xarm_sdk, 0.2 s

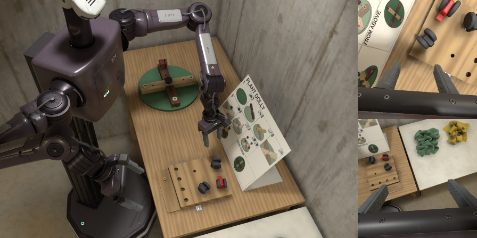R 391 -313 445, 60 24 -76, 40 -91 3, 110. L 500 147 142, 21 -16 -96, -51 -86 3, 61. Base. Camera 650 -731 1393, -21 58 -79, 93 37 3
right.set_servo_cartesian([390.6, -312.8, 444.8, 177.7, -40.5, 25.4])
right.set_gripper_position(850)
left.set_servo_cartesian([499.7, 146.6, 142.0, 178.4, -15.2, -30.2])
left.set_gripper_position(468)
base.move(0.0, 0.0, 0.0)

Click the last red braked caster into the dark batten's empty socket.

right.set_servo_cartesian([390.8, -313.4, 444.5, 177.7, -40.5, 25.4])
left.set_servo_cartesian([536.8, 97.3, 140.4, 177.5, -16.7, -45.4])
base.move(0.1, 0.0, 0.0)
